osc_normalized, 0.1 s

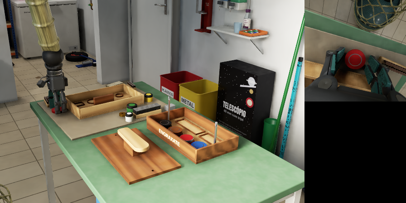R 503 -47 27, -1 -2 -100, -14 99 -1, 68. Camera 291 -1533 633, 38 85 -37, 91 -41 0

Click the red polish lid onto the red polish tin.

[-0.002, 0.002, -0.003, 0.000, 0.000, 0.000, -0.21]
